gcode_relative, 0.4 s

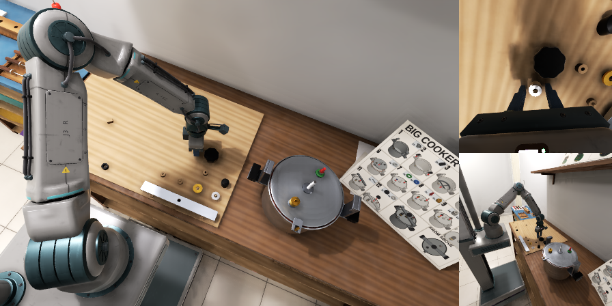R 497 -63 811, 0 0 -100, -93 -37 0, 40. Base. Camera 100 -247 1626, 46 7 -88, 36 -93 11

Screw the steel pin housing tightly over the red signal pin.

G91 G1 X0.3 Y0.0 Z-5.3
